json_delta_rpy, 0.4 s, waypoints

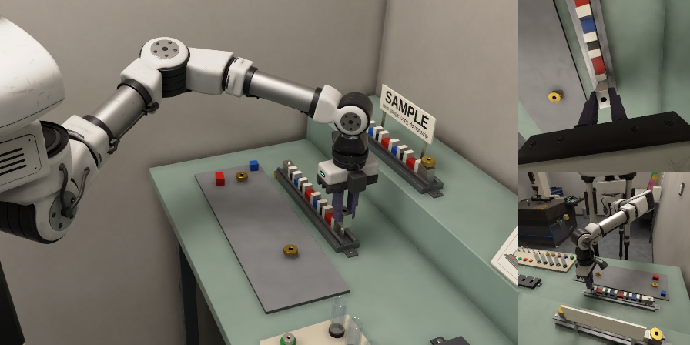R 782 -170 77, 1 0 -100, 94 -35 1, 20. Base. Camera 5 -752 751, 58 63 -52, 74 -67 1

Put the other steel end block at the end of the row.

{"arm": {"position": {"x": 0.2, "y": 0.0, "z": -28.1}, "grip": 0.09}, "base": {"forward": 0.2, "left": 0.1, "turn_left": 0.0}}
